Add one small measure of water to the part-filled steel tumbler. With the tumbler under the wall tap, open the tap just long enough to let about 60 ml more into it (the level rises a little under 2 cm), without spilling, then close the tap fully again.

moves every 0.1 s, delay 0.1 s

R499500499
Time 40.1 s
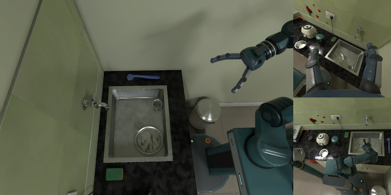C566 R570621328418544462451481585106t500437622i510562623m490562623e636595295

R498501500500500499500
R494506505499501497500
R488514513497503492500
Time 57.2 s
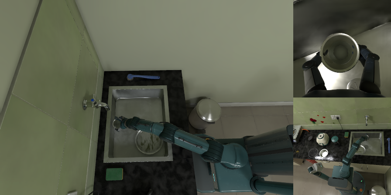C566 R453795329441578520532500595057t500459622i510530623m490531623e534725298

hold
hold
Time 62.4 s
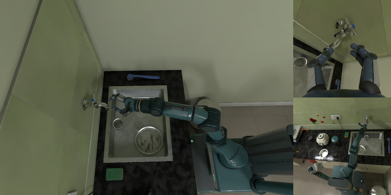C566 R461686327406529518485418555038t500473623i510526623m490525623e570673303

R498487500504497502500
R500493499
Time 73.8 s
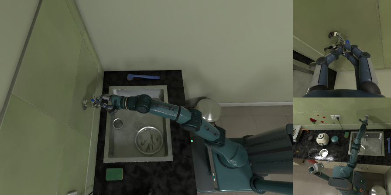C566 R446685328405526515485415550000t500495621i510511623m490503623e555683304

R502497499t500499500i500501500m500501500
R502497499t500498500i500502500m500502500
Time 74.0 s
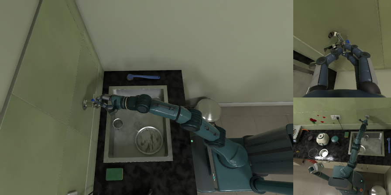C566 R446685328405526515485415550000t500494621i510511623m490503623e555683304

R502497499t500498499i500504500m500504500
Rt500497499i500505500m500506500
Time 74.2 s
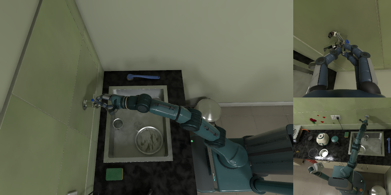C566 R446685328404526514485415550002t500491622i510512623m490504623e555683304

R506498497t500489500i500511500m500517500
R510497497t500478500i500518500m500522500
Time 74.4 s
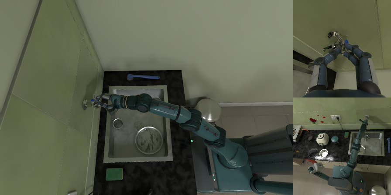C566 R446684328404526514485415550008t500489621i510515623m490508623e555683304

R516497497t500476500i500519500m500531498
R522497497t500484501i500512500m500518500
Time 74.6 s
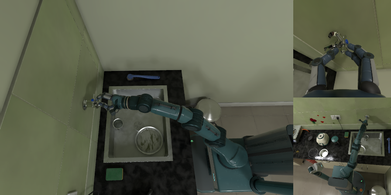C566 R449684327404526514485415550031t500477622i510525624m490521623e559680305

R529497496t500493500m500508500
R535498495
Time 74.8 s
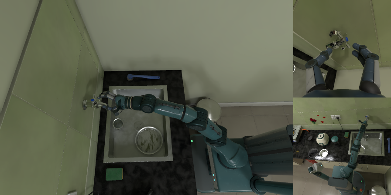C566 R454683327404526515485415550052t500466622i510533624m490534623e566676305

R538500495
R537501495
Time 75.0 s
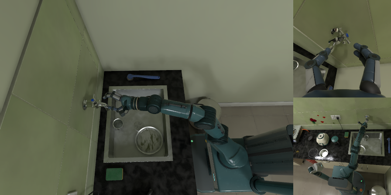C566 R462683326404525515485415550053t500466622i510533624m490534623e575672305

R531502496
R524502497
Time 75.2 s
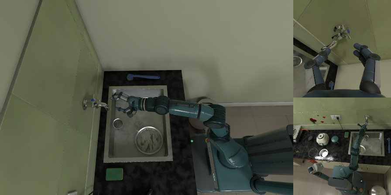C566 R470683325404525515485415550053t500466622i510533624m490533623e582669305

R516501498
R511500498
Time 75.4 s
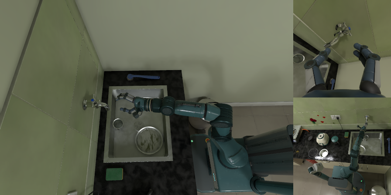C566 R474684324404526515485415550053t500466622i510533624m490533623e586668305

R506499498
hold
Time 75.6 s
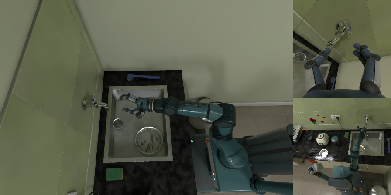C566 R476684324404526514485415550053t500466622i510533624m490533623e587668305

hold
R501500500
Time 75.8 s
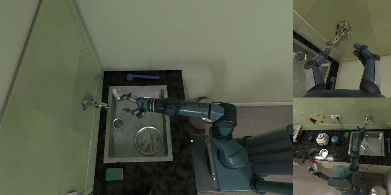C566 R476684324404526514484415550053t500466622i510533624m490533623e587668305

hold
hold
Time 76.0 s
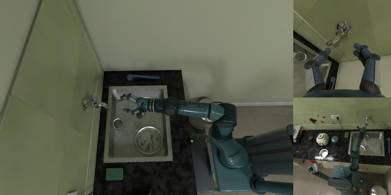C566 R476684324404526514484415550053t500466622i510533624m490533623e587668305

hold
hold
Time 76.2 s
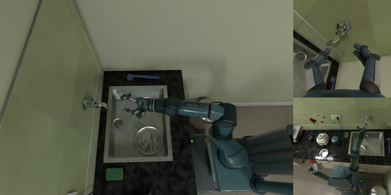C566 R476684324404526514484415550053t500466622i510533624m490533623e587668305

R501499499
R501499498
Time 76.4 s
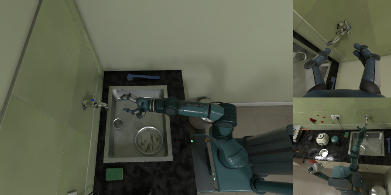C566 R476684324404526514484415550053t500466622i510533624m490533623e587668305

hold
hold
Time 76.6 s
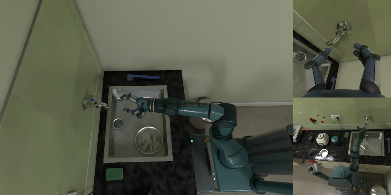C566 R476684324404526514484415550053t500466622i510533624m490533623e587668305

R501499500
hold
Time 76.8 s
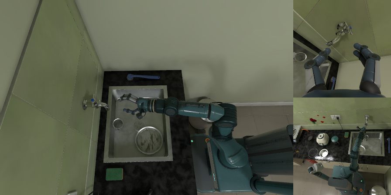C566 R476684324404526514484415550053t500466622i510533624m490533623e587668305

hold
hold
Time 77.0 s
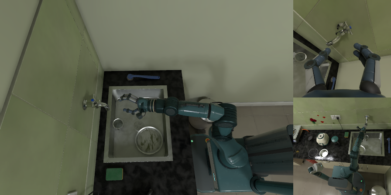C566 R476684324404526514484415550053t500466622i510533624m490533623e587668305

hold
hold
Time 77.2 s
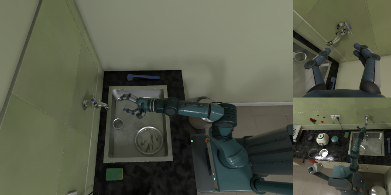C566 R476684324404526514484415550053t500466622i510533624m490533623e587668305

hold
hold
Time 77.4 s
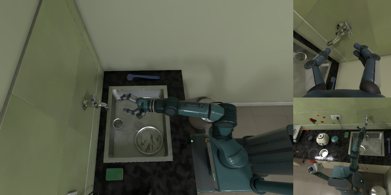C566 R476684324404526514484415550053t500466622i510533624m490533623e587668305

hold
hold
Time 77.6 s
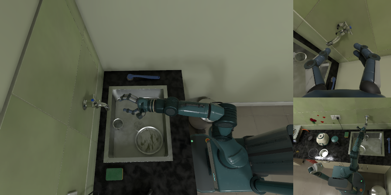C566 R476684324404526514484415550053t500466622i510533624m490533623e587668305

hold
hold
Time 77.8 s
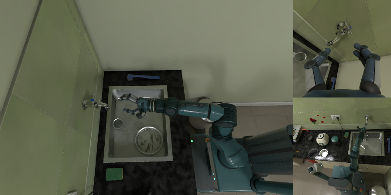C566 R476684324404526514484415550053t500466622i510533624m490533623e587668305

hold
hold
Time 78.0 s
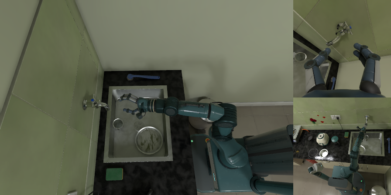C566 R476684324404526514484415550053t500466622i510533624m490533623e587668305

done
